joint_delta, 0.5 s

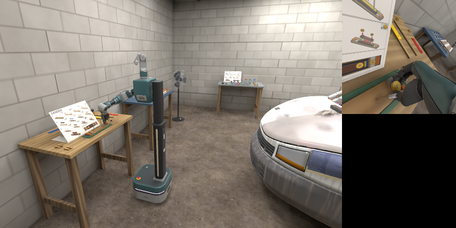R joints 62 -12 -92 74 40 -116 140, 453 161 46, -1 0 -100, 54 -84 -1, 19, tips 12 30 124, 25 65 125, 6 63 125, -10 41 57, -22 42 51. Torso joints 788. Base. Camera -758 1650 768, 29 -90 -33, -95 -31 0

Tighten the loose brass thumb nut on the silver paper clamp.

R530595446668425640269510t499494500i500506500m500506500r500499501l500500500 B500500500
